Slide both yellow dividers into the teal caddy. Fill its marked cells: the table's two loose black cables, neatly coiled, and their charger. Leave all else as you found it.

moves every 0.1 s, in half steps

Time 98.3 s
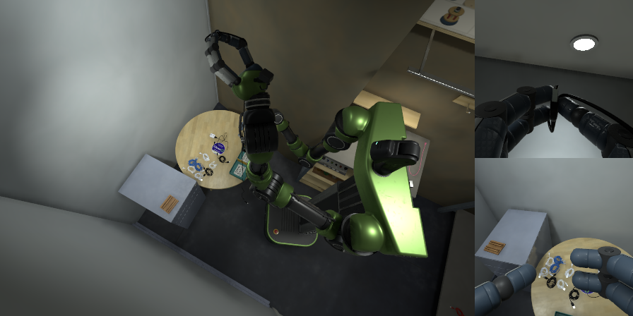C569 R508809409417553517520500598030t500476629i512523631m488523631e614830376 L492594352436441549561500580001t500511644i512493646m488492646e532711303

hold
hold
hold
hold
hold
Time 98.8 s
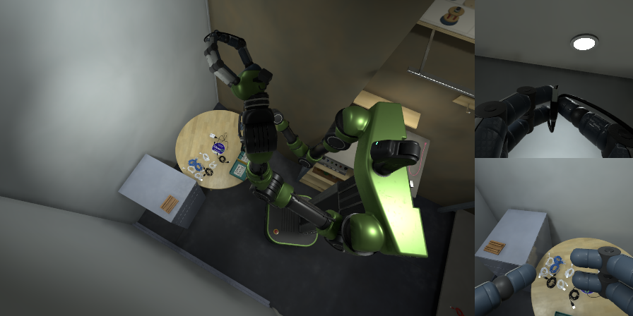C569 R507809410417553517520500598030t500476629i512523631m488523631e614830376 L491594352436441549561500580001t500511644i512493646m488492646e532711302

hold
hold
R501498498
hold
hold
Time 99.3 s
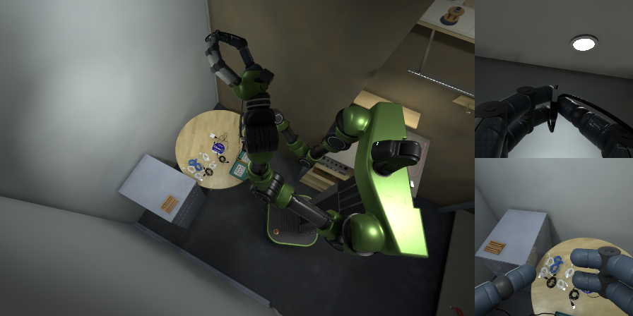C569 R507809410417553517520500598030t500476629i512523631m488523631e614830376 L491594352436441549561500580001t500511644i512493646m488492646e532711302

hold
hold
hold
hold
hold
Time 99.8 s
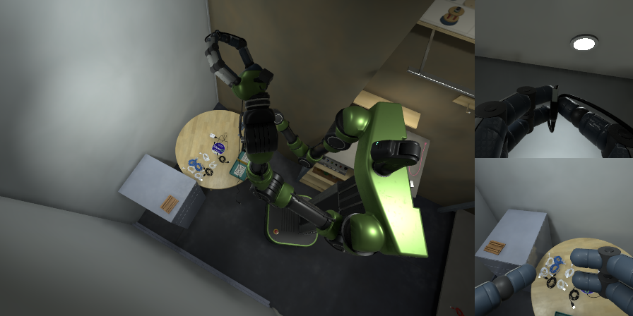C569 R507809410417553517520500598030t500476629i512523631m488523631e614830376 L491594352436441549561500580001t500511644i512493646m488492646e532711302

hold
hold
hold
hold
hold
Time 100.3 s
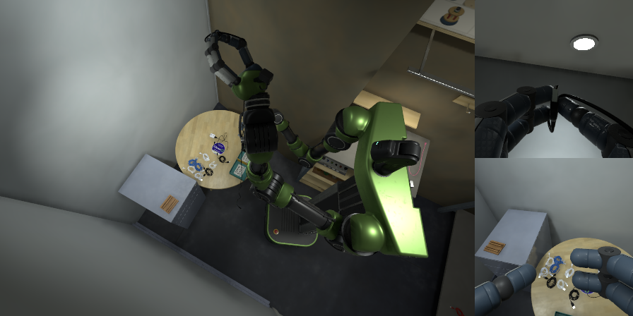C569 R507809410417553517520500598030t500476629i512523631m488523631e614830376 L491594352436441549561500580001t500511644i512493646m488492646e532711302

hold
hold
hold
hold
hold
